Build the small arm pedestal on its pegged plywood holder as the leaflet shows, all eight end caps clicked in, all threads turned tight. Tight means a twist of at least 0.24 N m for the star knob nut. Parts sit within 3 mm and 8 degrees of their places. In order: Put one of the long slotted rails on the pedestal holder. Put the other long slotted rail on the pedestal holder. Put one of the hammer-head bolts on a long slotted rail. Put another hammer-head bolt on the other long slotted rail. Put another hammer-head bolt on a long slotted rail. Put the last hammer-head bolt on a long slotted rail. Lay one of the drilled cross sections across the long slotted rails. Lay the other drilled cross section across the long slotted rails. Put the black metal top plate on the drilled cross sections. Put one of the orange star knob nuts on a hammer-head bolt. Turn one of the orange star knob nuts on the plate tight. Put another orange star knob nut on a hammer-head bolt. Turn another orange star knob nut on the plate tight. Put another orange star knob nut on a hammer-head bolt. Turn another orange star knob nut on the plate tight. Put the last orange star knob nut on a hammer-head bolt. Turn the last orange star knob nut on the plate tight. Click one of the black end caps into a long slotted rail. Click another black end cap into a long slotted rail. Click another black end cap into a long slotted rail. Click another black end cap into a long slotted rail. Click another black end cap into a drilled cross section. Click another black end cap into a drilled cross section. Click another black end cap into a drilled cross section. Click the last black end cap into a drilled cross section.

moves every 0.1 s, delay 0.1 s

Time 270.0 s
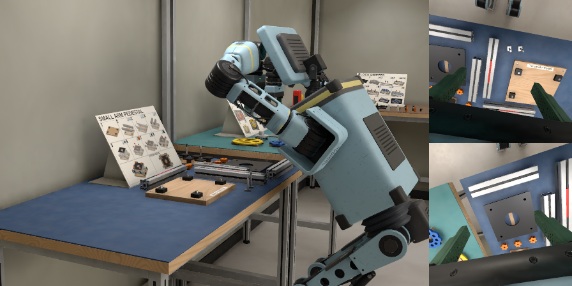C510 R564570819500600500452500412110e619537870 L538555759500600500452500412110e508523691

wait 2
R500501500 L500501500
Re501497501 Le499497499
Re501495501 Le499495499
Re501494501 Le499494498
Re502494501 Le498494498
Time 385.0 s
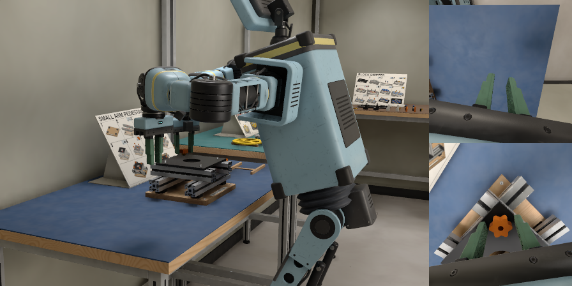C510 R473597752500600499572500569046e527522804 L459579624500600500438500421022e499527558

R500500500500443500500
R500500500500443500500e500499500
R500500500500443500500
R500500500500443500500
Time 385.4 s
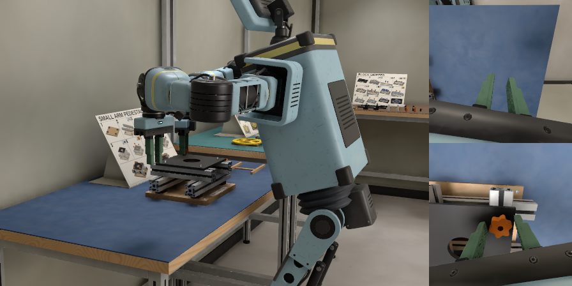C510 R473597752500600500483500599046e527522804 L459579624500600500438500421022e499528558

R500501500500443500500
R500500500500443500500e501500501
R500500500500443500500
R500500500499443500500
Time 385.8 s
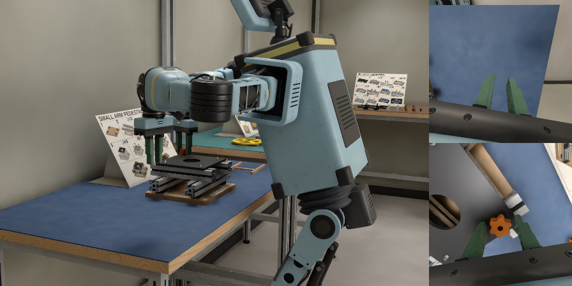C510 R473598752500600500413500550046e527523805 L459578624500600500438500421022e499527558

R500500500499443500500
R500500500500443500500e500498500
R500500500500443500500
R500500499500443500500
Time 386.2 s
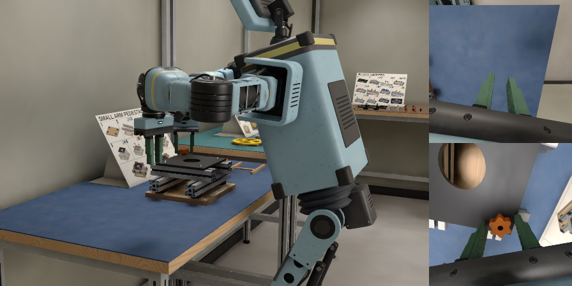C510 R473597752500600499403500476046e527524805 L459579624500600500438500421022e499528558

R500500500500443500500
R500500500500442500500
R500500500500443500500e499498499
R500500500500443500500
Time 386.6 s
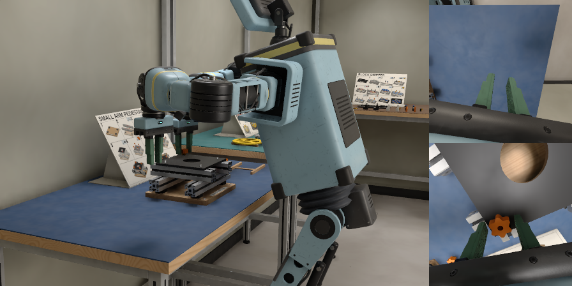C510 R473598752500600499456499410046e527524805 L459579624500600500438500421022e499528558

R500500500500443500500
R500500500500443500500
R500500500500456500460
R500500500500479500460
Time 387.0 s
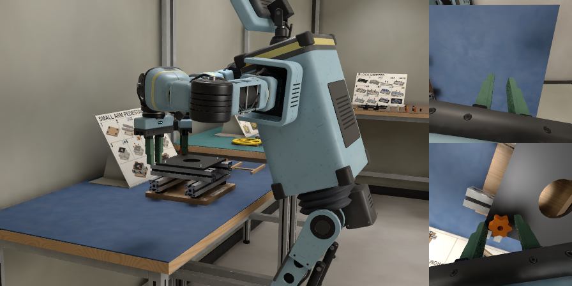C510 R473597752500600499536499407036e527525805 L459578624500600500438500421022e499528558

R500500500500495500460
R500500500500500500469
hold
hold
R500500500500513500500
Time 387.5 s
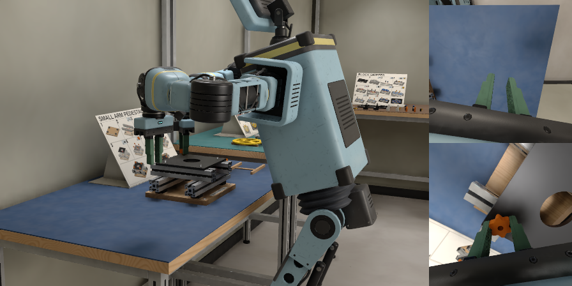C510 R473597752500600499537499407030e527525805 L459579624500600500438500421022e499528558

R500500500500536500500e499496499
R500500500500552500500
R500500500500557500500
R500500500500557500500
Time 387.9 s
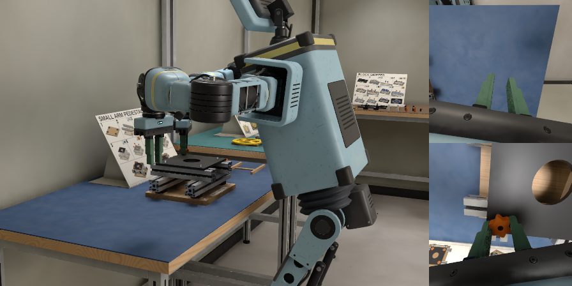C510 R473597752500600499460499408030e527524805 L459579624500600500438500421022e499528558

R500500500500557500500
R500500500500558500500e500497499
R500500500500558500500
R500500500500557500500
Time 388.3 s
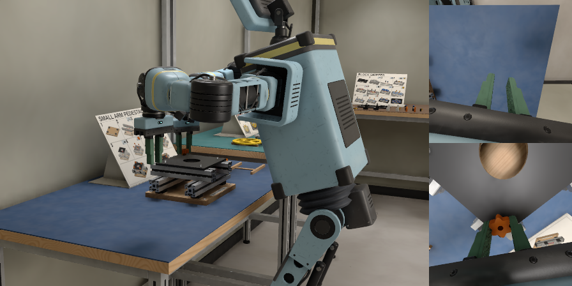C510 R473597752500600499407499462030e527524805 L459578624500600500438500421022e499527558

R500500500500557500500
R500500500500558500500e500497500
R500500500500558500500
R500500500500557500500
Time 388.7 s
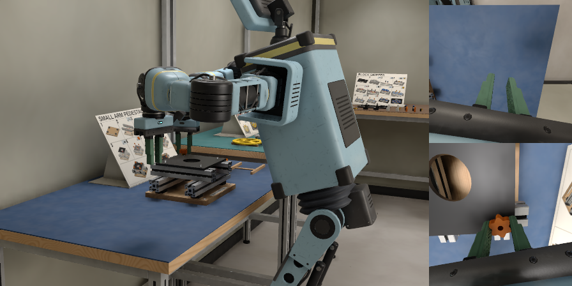C510 R473598752500600500412500547030e527523805 L459579624500600500438500421022e499527558

R500500500500557500500
R500500500500557501500e500497500
R500500500500557501500
R499500500500557500500
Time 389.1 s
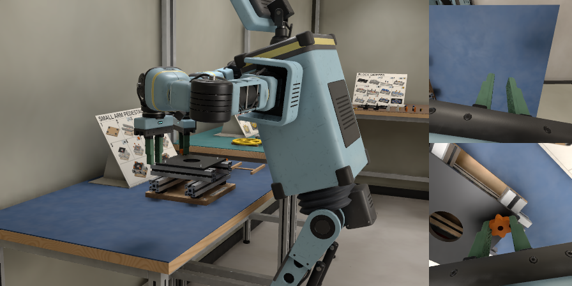C510 R473598752500600500479500598030e527523805 L459579624500600500438500421022e499528558

R499500500500557500500
R499500500500557501500e500498500
R500500500500558501500
R499500500500557500500
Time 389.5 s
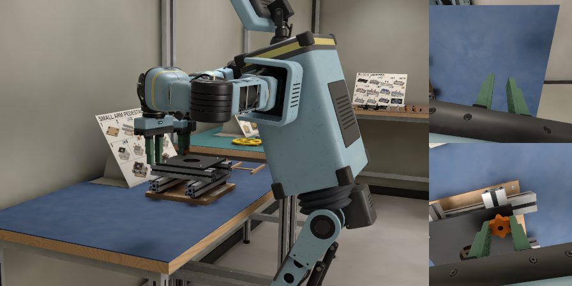C510 R473598752500600499561500579030e527523805 L459579624500600500438500421022e499528558

R499500500500557500500e499496499
R499500500501557500500
R500500500501558501500
R500500501500544501500
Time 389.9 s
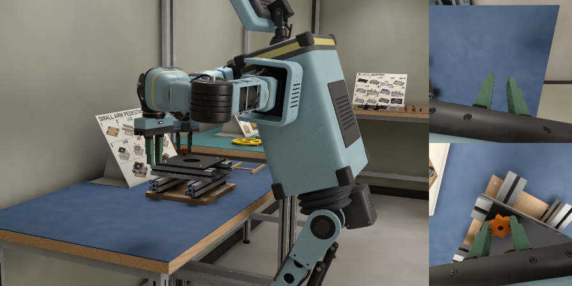C510 R473598752500600500600500504030e526522804 L459579624500600500438500421022e499528558

R500500501500521500500
hold
hold
R499500500500500500516
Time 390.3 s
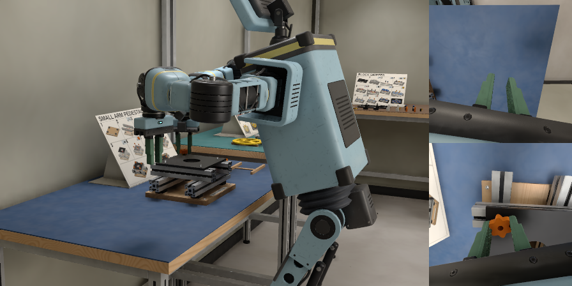C510 R473598752501600499599499485030e527522804 L459579624500600500438500421022e499528558

hold
R500500500
hold
R500500500501495500500
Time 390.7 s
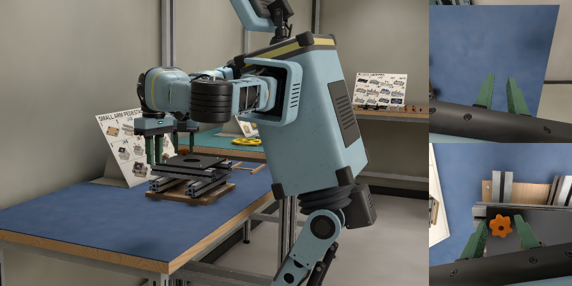C510 R473598752501600499599499486046e527522804 L459579624500600500438500421022e499528558

R500500500500475500500
R500500500500454500500e501499500
R500500500500445500500
R500500500500443500500
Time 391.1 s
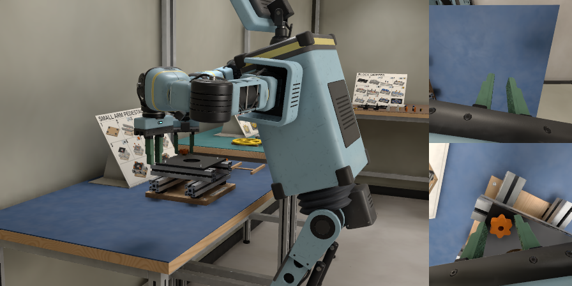C510 R473598752500600500586500552046e527522804 L459578624500600500438500421022e499527558

R501501500500442500500
R500500500500443500500
R500500500500443500500e500499500
R500500500500443500500
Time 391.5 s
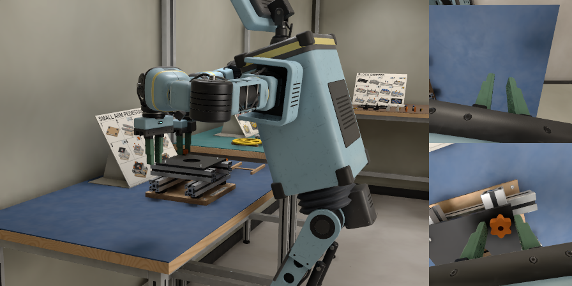C510 R473598752500600500526500597046e527523804 L459579624500600500438500421022e499527558

R500500500500443500500
R500501500500443500500
R500500500499443500500e501500501
R500499500499443500500
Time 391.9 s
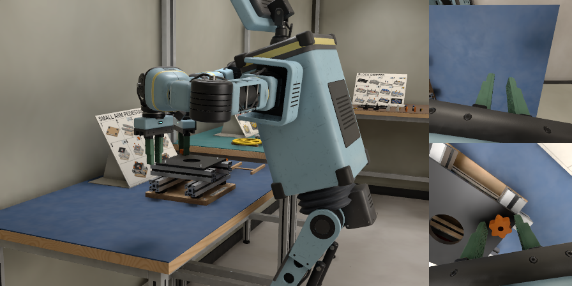C510 R473598752500600499443500582046e527523805 L459578624500600500438500421022e499527558

R500499500500443500500
R500501500500443500500
R500500500500443500500
R500500500500443500500e499498499
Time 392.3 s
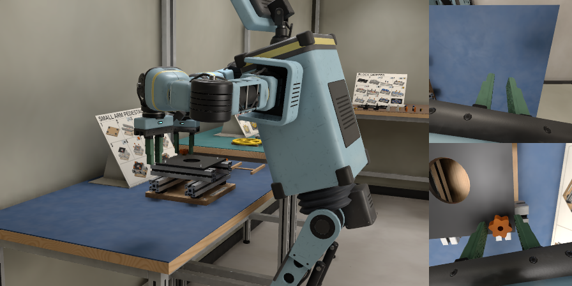C510 R473598752500600499400500509046e527524805 L459579624500600500438500421022e499527558

R500500500500443500500
R500500500500443500500
R500500500500442500500
R500500500500443500500
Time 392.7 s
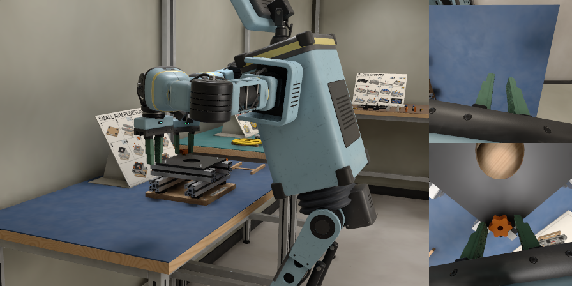C510 R473598752500600499429499429046e527524805 L459579624500600500438500421022e499527558

R500500500500443500500e499499499
R500500500500443500500
R500500500500443500500
R500500500500446500460
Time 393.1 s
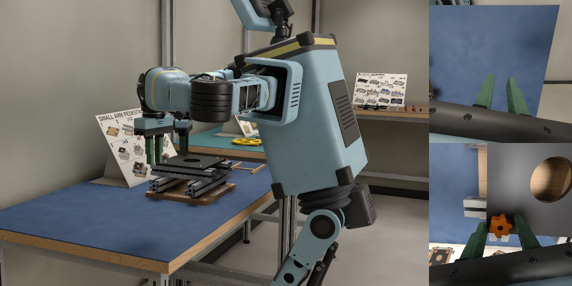C510 R473598752500600499508499400046e527525805 L459579624500600500438500421022e499527558

R500500500500467500460
R500500500500488500460
R500500500500499500468
R500500500501505500500
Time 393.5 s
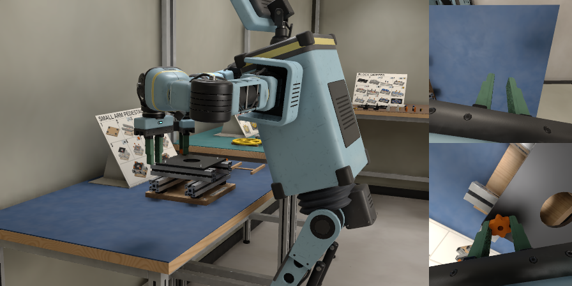C510 R473598752500600499537499407030e527525805 L459579624500600500438500421022e499527558

R500500500501524500500e499496499
R500500500500546500500
R500500500500555500500
R500500500500557500500
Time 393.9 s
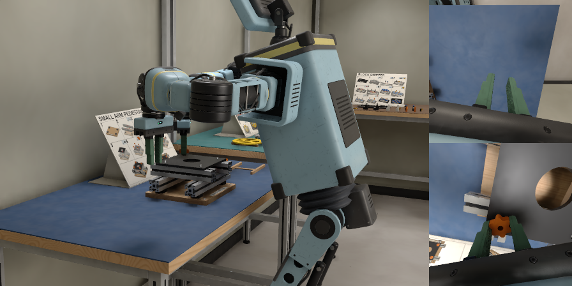C510 R473598752500600499470499405030e527525805 L459579624500600500438500421022e499528558

R500500500500557500500e500497500
R500500500500558500500
R500500500500558500500
R500500500500557500500
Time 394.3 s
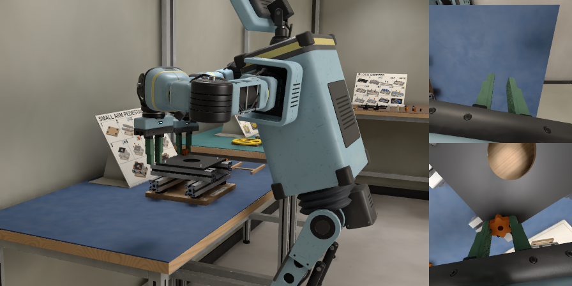C510 R473598752500600499408500462030e527524805 L459579624500600500438500421022e499528558

R500500500500557500500e500498500
R500500500500557500500
R500500500500557500500
R500500500500558501500
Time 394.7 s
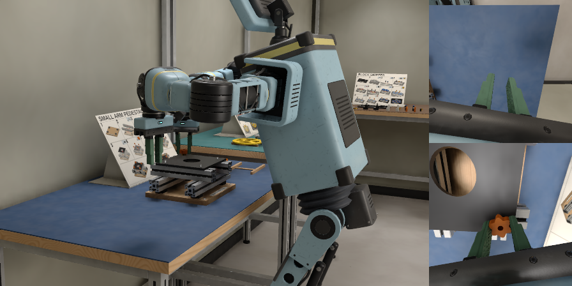C510 R473598752500600499407500536030e527524805 L459579624500600500438500421022e499528558

R500500500500557501500e500497499
R500500500500557500500
R499500500500557500500
R500501500500558500500
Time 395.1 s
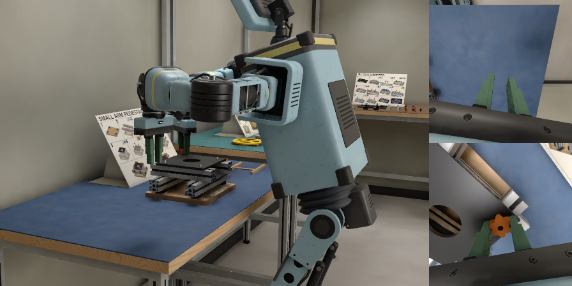C510 R473598752500600500478501598030e527523805 L459579624500600500438500421022e499527558

R500500500500557501500e500497500
R500500500500557501500
R499500500500557500500
R499500500500558500500
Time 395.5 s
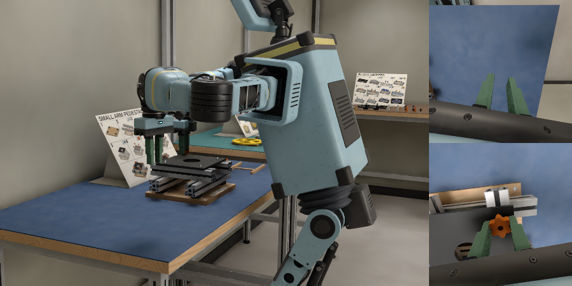C510 R473598752500600499552500586030e527523805 L459579624500600500438500421022e499527558

R500500500500557500500e499496499
R500500500501557501500
R500500500501557500500
R499500501500553500500
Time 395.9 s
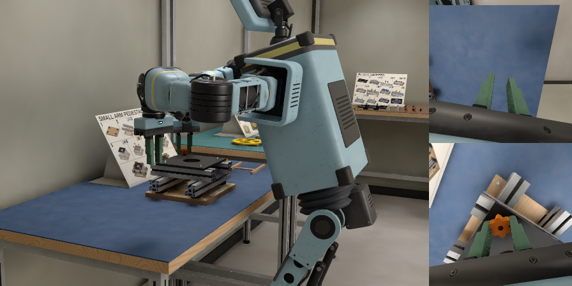C510 R473598752500600500599500515030e527522804 L459579624500600500438500421022e499528558

R499500501500533500500
R500500501500512500500
hold
hold
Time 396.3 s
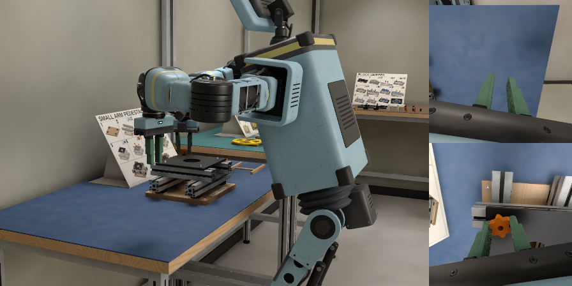C510 R473598752501600499599499485030e527522804 L459578624500600500438500421022e499528558

R500500500501500500516
hold
hold
hold
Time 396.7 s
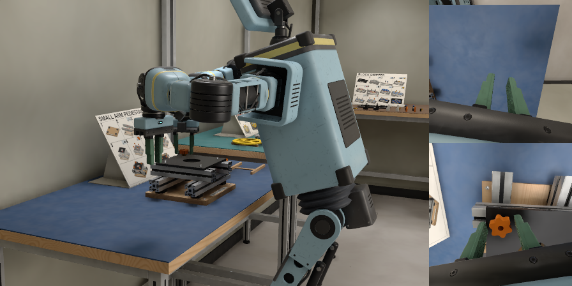C510 R473598752501600500599499485046e527522804 L459579624500600500438500421022e499528558

R500500500500495501500
R500500500500475500500
R500500500500455500500e500500500
R500501500500445500500
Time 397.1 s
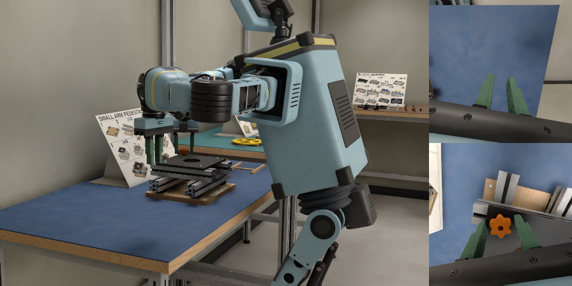C510 R473598752500600500598500522046e527522804 L459579624500600500438500421022e499528558

R500500500500443500500
R500500500500443500500
R500500500500443500500e500499500
R500500500500442500500
